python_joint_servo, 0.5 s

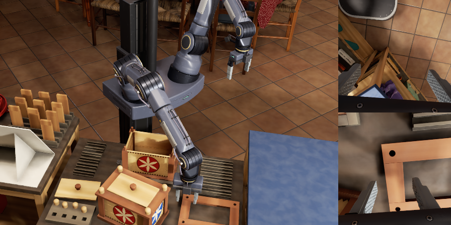R joints 12 65 -4 54 -19 58 45, 627 -324 53, 0 0 -100, 75 66 1, 58. L joints -6 0 -1 120 -22 63 16, 332 240 282, 0 0 -100, 0 100 0, 110. Torso joints 477. Base. Camera 1396 -1118 1350, -59 52 -62, 63 77 4
right.servo_j([0.203, 1.132, -0.068, 0.939, -0.324, 1.010, 0.786])
right.gripper.move(0.058)
left.servo_j([-0.105, 0.007, -0.017, 2.095, -0.389, 1.103, 0.277])
left.gripper.move(0.110)
torso.move(0.477)
base.move(0.000, 0.000, 0.000)

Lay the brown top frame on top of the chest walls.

right.servo_j([0.224, 1.191, -0.062, 0.905, -0.334, 0.982, 0.784])
